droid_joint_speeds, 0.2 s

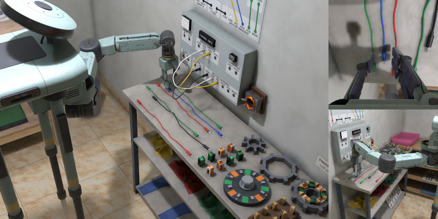R joints -64 95 85 93 -93 -91 -118, 763 160 52, 7 0 -100, -100 2 -7, 39. Torso joints 610. Base. Camera -186 -1264 1223, 42 66 -62, 85 -53 1

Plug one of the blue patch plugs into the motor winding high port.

[-0.01, -0.08, 0.06, 0.04, 0.08, 0.06, -0.14, 0.85, 0.000, 0.000, 0.000, 0.00]
